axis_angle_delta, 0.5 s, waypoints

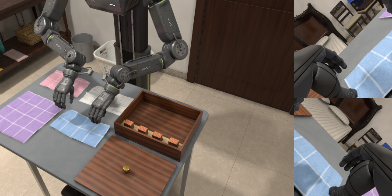R 511 51 80, 25 4 -97, 96 15 25, 42, tips 13 12 105, 17 66 105, 3 66 105, -10 67 102, -23 68 92. L 512 218 81, 25 -4 -97, -96 16 -25, 42, tips 13 -12 105, 18 -66 105, 3 -66 105, -11 -66 102, -23 -68 91. Base. Camera 1071 759 848, -66 -36 -66, -48 88 0

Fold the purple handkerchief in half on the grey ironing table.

right position: 5.3 -18.0 -1.0; rotation: -0.16 0.99 0.05 8.1; gripper: 4.2; thumb: 0.0 0.0 0.0; index: 0.0 0.1 0.0; middle: 0.0 0.0 0.0; ring: 0.0 0.0 0.0; little: 0.0 0.0 0.0
left position: 5.2 -17.6 -1.1; rotation: 0.14 0.99 0.05 8.2; thumb: 0.0 0.1 0.0; index: 0.0 0.0 0.0; little: 0.0 0.0 0.0
base: 0.0 0.0 0.0
